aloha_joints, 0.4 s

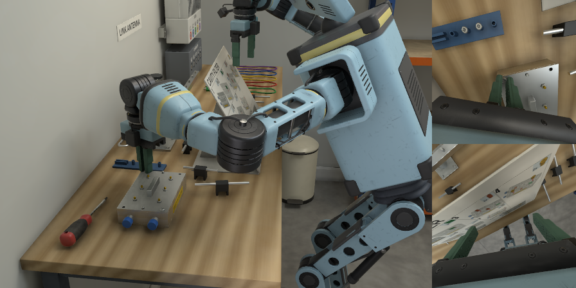R joints 144 4 -78 92 -64 101 -87, 379 52 1134, 0 0 -100, 0 -100 0, 110. L joints 92 75 -54 97 -95 101 99, 468 494 936, 0 -1 -100, -98 18 0, 9. Torso joints 389. Base. Camera -149 1353 1468, 40 -82 -41, -90 -43 -1
[1.607, 1.310, -0.945, 1.688, -1.652, 1.765, 1.725, 0.08, 2.505, 0.075, -1.369, 1.603, -1.114, 1.771, -1.522, 1.00, 0.389, 0.000, 0.000, 0.000]

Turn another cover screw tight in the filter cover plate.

[1.597, 1.307, -0.933, 1.692, -1.663, 1.771, 0.772, 0.00, 2.505, 0.075, -1.369, 1.603, -1.114, 1.770, -1.521, 1.00, 0.389, 0.000, 0.000, 0.000]
